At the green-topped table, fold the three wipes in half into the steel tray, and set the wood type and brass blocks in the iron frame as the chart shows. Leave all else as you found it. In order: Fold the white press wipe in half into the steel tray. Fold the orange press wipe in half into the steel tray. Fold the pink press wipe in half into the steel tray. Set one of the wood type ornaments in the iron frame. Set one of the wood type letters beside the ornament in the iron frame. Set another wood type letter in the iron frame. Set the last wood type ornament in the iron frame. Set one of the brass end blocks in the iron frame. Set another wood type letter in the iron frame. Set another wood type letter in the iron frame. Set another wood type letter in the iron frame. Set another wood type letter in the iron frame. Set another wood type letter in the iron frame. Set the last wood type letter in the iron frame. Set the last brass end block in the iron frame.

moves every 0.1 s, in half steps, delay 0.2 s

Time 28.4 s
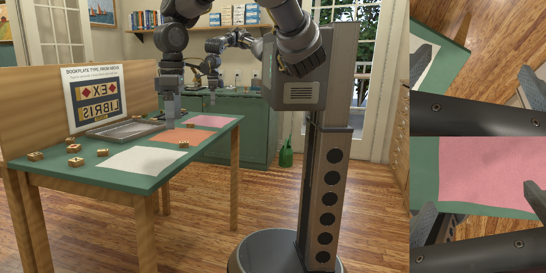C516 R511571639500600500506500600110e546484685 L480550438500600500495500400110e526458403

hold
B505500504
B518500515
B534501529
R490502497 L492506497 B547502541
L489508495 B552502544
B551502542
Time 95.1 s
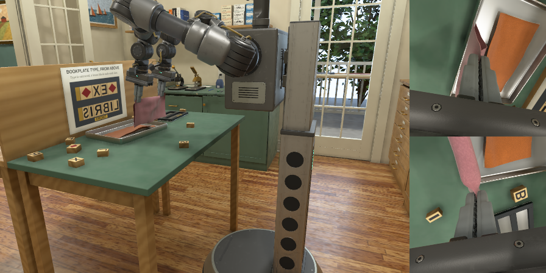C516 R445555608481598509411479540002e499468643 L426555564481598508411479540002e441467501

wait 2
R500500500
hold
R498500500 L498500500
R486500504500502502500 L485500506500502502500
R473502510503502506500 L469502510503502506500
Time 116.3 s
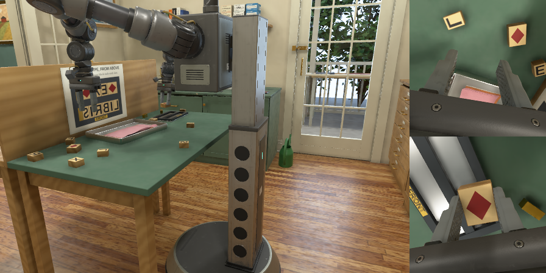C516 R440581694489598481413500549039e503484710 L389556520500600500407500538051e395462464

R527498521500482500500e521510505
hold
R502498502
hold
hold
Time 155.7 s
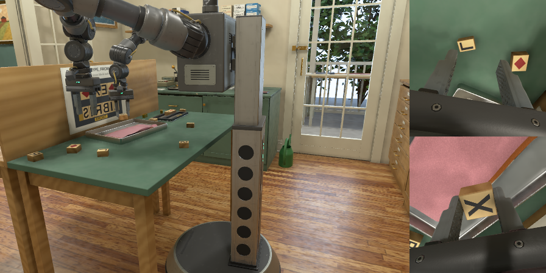C516 R399579603500600500415500448039e430473644 L394556504500600500403500526051e407462450

R520500544500458500500e513498539
R520498544500458500497e517502548
R520500544500458500497e516504546
R520500546500460500497e518504546
R520500544500460500500e518510544
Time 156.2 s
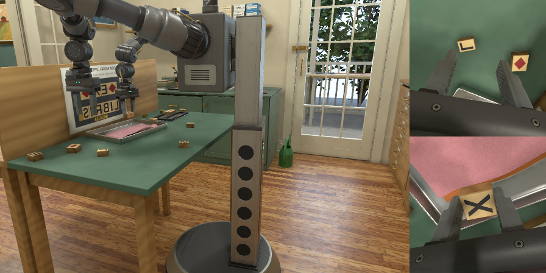C516 R403579613500600500435500424039e433472653 L394556504500600500403500526051e407462450

R522500543500460500500e520504542
R520500544500460500500e519500536
R520500544502458500500e521500540
R520498544500458500500e524508545
R522500543500458500500e526504545
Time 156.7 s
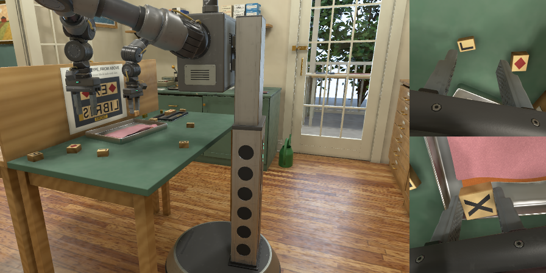C516 R408579625500600500468500405039e439473665 L394556504500600500403500526051e407462450

R520500546500460500500e525500539
R522502545500460500497e528504541
R522500547500458500500e530510544
R525500549500458500497e535512550
R527502553500458500497e539518553
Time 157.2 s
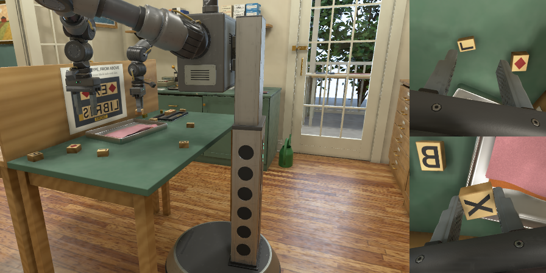C516 R414579635500600500502500400039e446474676 L394556504500600500403500526051e407462450

R532504556500460500497e543516553
R534504558500460498497e543510547
R532504558500458500500e544504545
R532504558500458500497e549516548
R534504558500460500497e551520546
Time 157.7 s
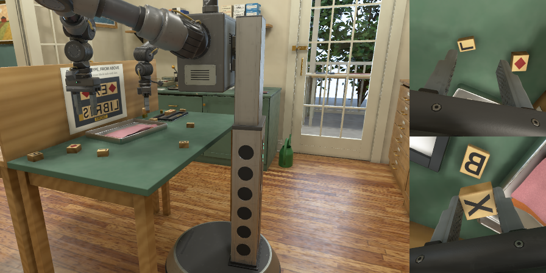C516 R420580647500600500533500406039e454477686 L394556504500600500403500526051e407462450

R534504560500458500500e554518545
R532504560500458500500e554520541
R534504560502458500497e556518541
R534504558500460500497e553512533
R534504558500460500500
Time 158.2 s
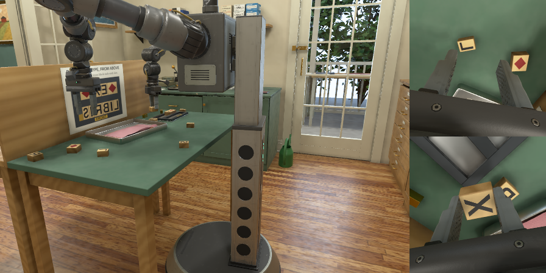C516 R428581663500600499566500425039e469482699 L394556504500600500403500526051e407462450

R532506558500458500500e557510533
R530508557500458500500e552520527
R527514553500462498497e546522524
R519516540500470498497
R512514527502478500500
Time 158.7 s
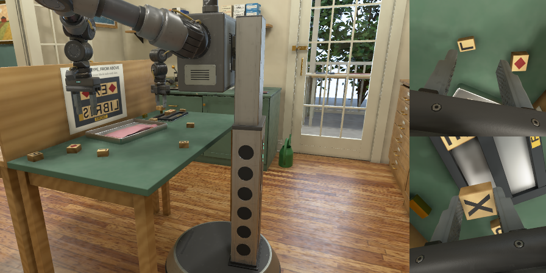C516 R436582675500600499586500449039e480483705 L394556504500600500403500526051e407462450

hold
hold
hold
R502500500
hold
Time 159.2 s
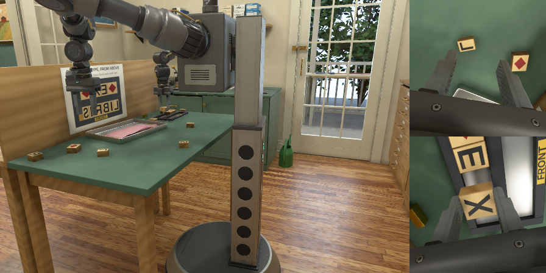C516 R438585681500600500593500464039e484486707 L394556504500600500403500526051e407462450

R502502502
R503506506
R505512509
R508518513
R508520513
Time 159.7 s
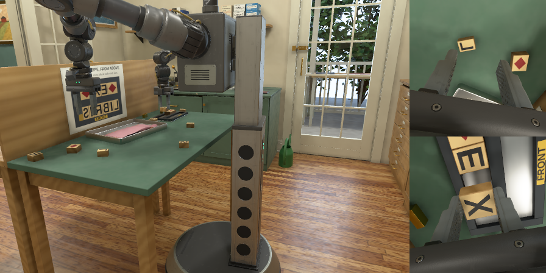C516 R439586682501600500593500464039e485487707 L394556504500600500403500526051e407462450

R503518510
R501514504
R500514500
R500514498e503514504
R500516500e502522502
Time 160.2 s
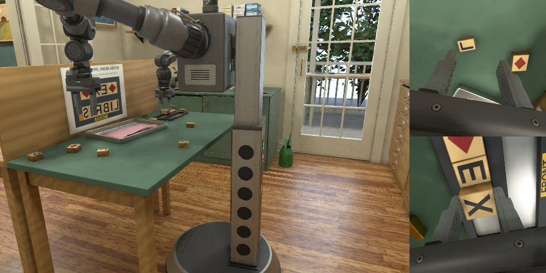C516 R440590684501600500593500463039e485489708 L394556504500600500403500526051e407462450

R500514500
R500510502
R500504502
R502502502
R502502502
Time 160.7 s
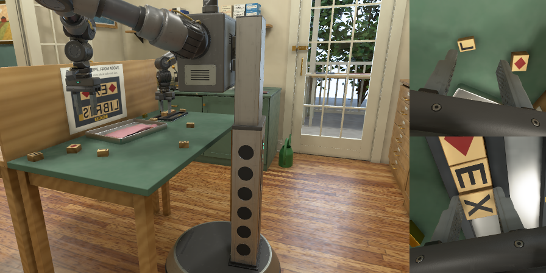C516 R440593684500600500593500464039e486492708 L394556504500600500403500526051e407462450

R502502502
R500502502
R500502500
R500502500
hold
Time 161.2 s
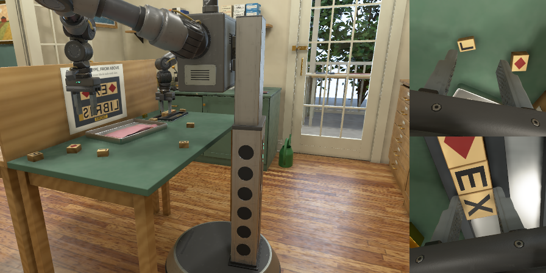C516 R440594685501600500593500463039e486493708 L394556504500600500403500526051e407462450

hold
hold
R500500500500500500510
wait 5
R500480500
R498460498
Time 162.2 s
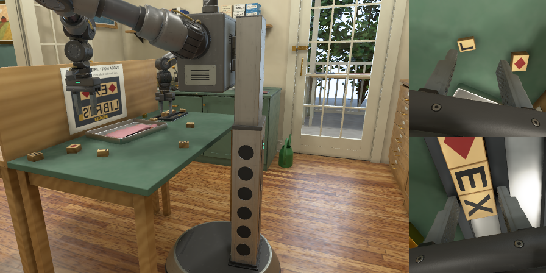C516 R440594685501600500593500464049e486493708 L394556504500600500403500526051e407462450

R489442481
R479440460
R463456436
R453478422500502500500
R450494412
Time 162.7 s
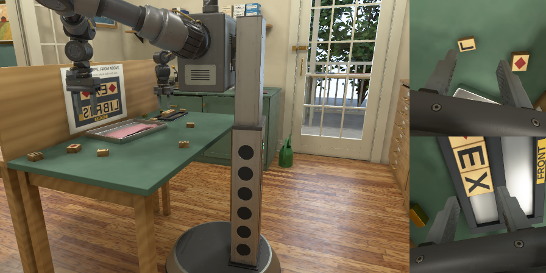C516 R436582678500600500593500464049e483487707 L394556504500600500403500526051e407462450

R450496412500502500503
R452496414e418492448
R452496414498502500500
R450494414
R450496414500502500500
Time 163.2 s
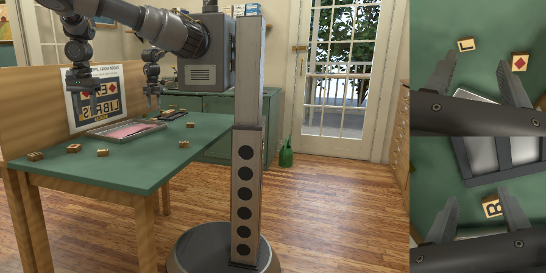C516 R424581657500600500593500462052e463486695 L394556504500600500403500526051e407461450

R450496412500502500500
R450496412500502500500
R450494412
R450494414500502502500
R450496414
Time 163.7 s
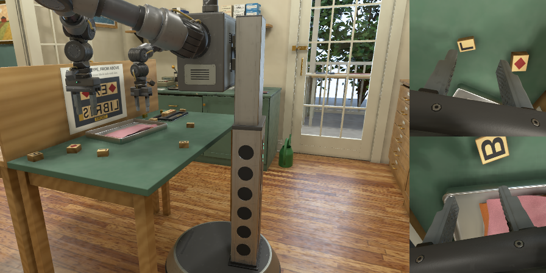C516 R412580636501600500592499461052e446486679 L394556504500600500403500526051e407462450

R450494412500502500503
R450494412500502500500e452490416
R450494412e455478407
R450496414500502502500e461478406
R450494412
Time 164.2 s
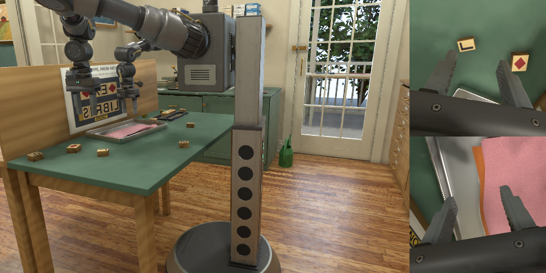C516 R400579615501600500591499459055e434485659 L394557504500600500403500526051e407462450

R452496414500502500500
R452494416500502500500
R460496431
R471498447
R484498472
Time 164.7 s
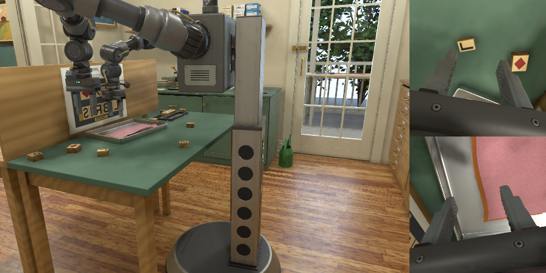C516 R388578595501600500591500457055e426485636 L394556504500600500403500526051e407462450

hold
hold
hold
hold
hold
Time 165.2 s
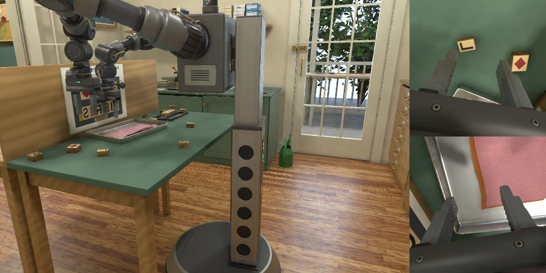C516 R386578591500600500591500458055e426485631 L394556504500600500403500526051e407462450

hold
B500500508
B500500522
R500500498 L502500498 B500500539
R499500494 B500500553
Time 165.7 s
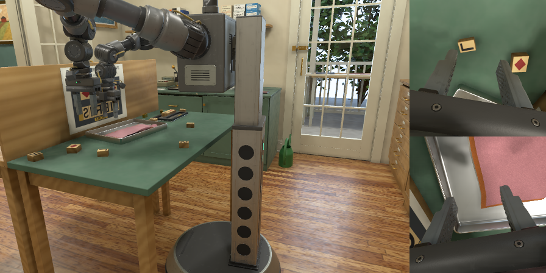C516 R385578588500600500592500460055e424485629 L395556501500600500403500524051e409462447

L501500494 B500500565
R501498496 L501500496 B500500572
B500500575
B500500572
R500500500 B500500567
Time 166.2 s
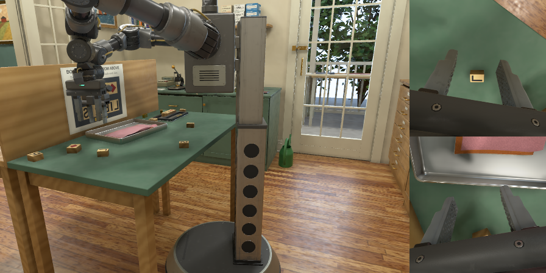C516 R380578556500600500598500482055e409485605 L410556473500600500400500501051e436462425

B500500559
R500500502 B500500546
R501500504 B500500531
R499500506 L499498504 B500500515
R497500506 L497498506
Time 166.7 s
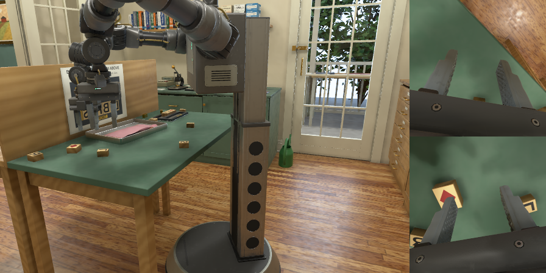C516 R382578529500600501600500501055e401485583 L427557454500600500402500482051e462462411

hold
L498500502
hold
hold
hold
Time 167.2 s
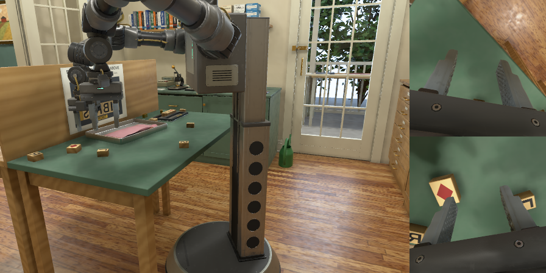C516 R382578529500600500600500501055e401485583 L427556454500600500402500481051e463462411

hold
R488508500
R473518496
R457530494
R444538489
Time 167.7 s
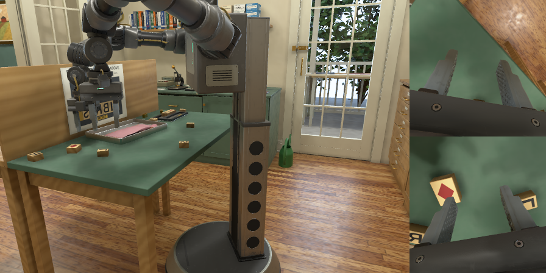C516 R380579529500600500600500501055e401487581 L427556454500600500402500482051e463462411

R438544490
R442544492
R461540495
R479536497
R494530499
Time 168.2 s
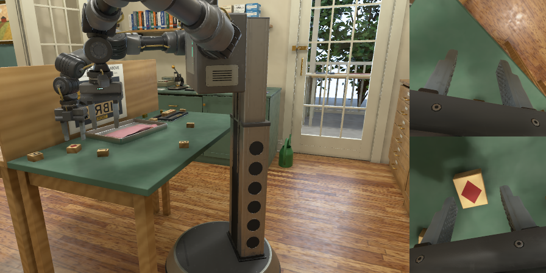C516 R368588527501600500600499501055e404494572 L427556454500600500402500482051e463462411

R500528500
R500522502
R500516500
R500508500
hold
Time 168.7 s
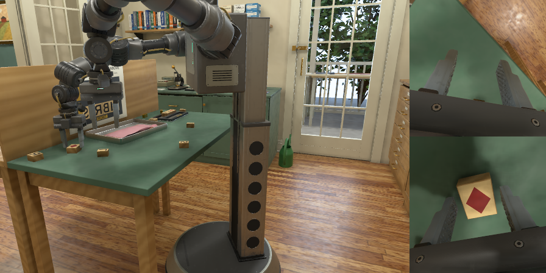C516 R366595527500600500600500501055e407502568 L427556454500600500402500482051e463462411

hold
hold
R500500500500500500497
R500500500500500500497
R500500500500500500497
R500498500498500500497
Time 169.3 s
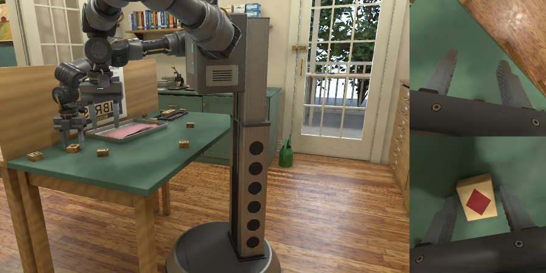C516 R366596527500600500600500501052e407502568 L427556454500600500402500481051e463462411

R500498500498500500497
R500500500500500500497
R500500502500500500497
R500500500500500500497
R500498500500500500497
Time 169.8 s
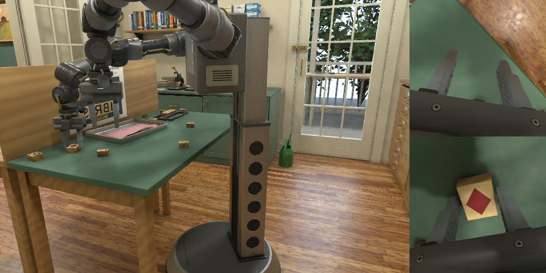C516 R367596527500600500600500501045e407502568 L427556454500600500402500482051e463462411

R500500500500500500497
R500500502500500500497
R500500500500500500497
hold
R500500500500500500497
R500500500500500500497
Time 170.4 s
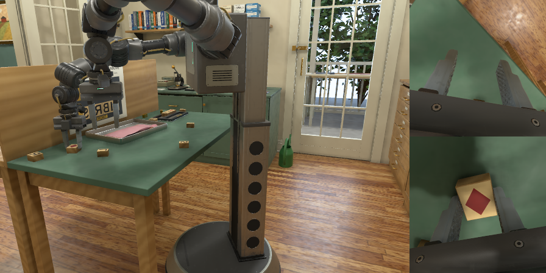C516 R366596527500600500600500501039e407502568 L427556454500600500402500482051e463462411

R500500500500500500497
R500500500500500500497
R500500502500500500497
R500500502500500500497
R500500500500500500497
R500500500500500500497
R502498500500500500497
R502492500500502500497
R500482500500504500497
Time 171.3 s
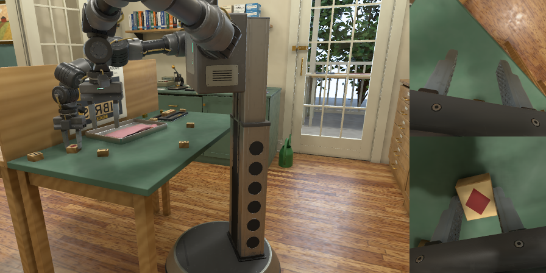C516 R366596527500600500600500501039e407502568 L427556454500600500402500482051e463462411

R502468502500510500497
R506458503500518500497
R515460504500528500500
R521468503500534500500
R527478504500538500500
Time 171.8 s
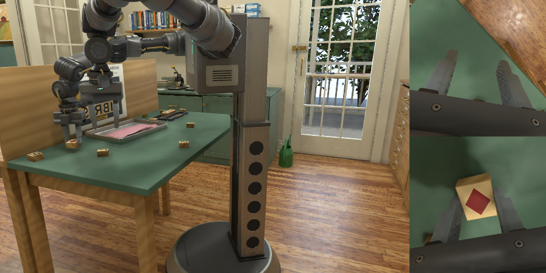C516 R368588527500600500599500490039e405496572 L427556454500600500402500482051e463462411

R529482504500538500500
R529488506500538498500
R529490506500538498500
R529490506500540498500e493486521
R529490504500540500500e492478517
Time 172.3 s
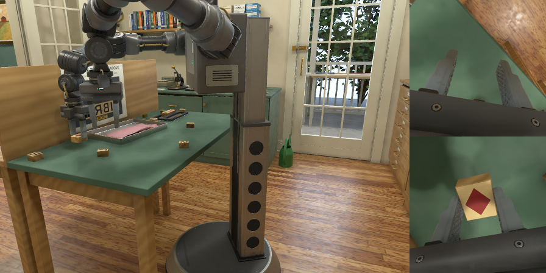C516 R374584528500600499591500459039e402494579 L427556454500600500402500482051e463462411

R529490504500538500500e496478515
R531490504500538500500e494488517
R529490506500538500500e496486515
R529490506500540498500e496486515
R529490506500540498500e496486513
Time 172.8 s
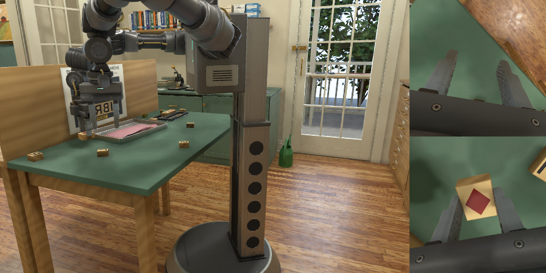C516 R381582529499600500573500432039e400490583 L427556454500600500402500481051e463462411

R531492506502540500500e499490506
R529488504502538500500e497482510
R529492504500538500500e499488508
R523490505500532500500
R517494504500524500500
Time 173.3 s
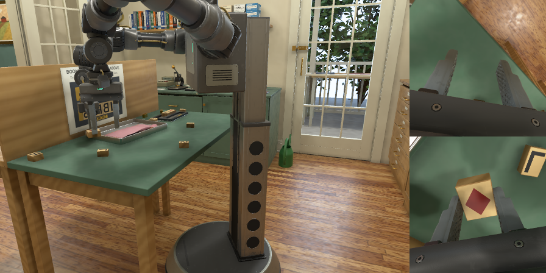C516 R388580530500600500547500412039e400487586 L427557454500600500402500482051e463462411

R510496503500512498500
hold
hold
R500500500500500500497
R500500500500500500497
R500500500500500500497
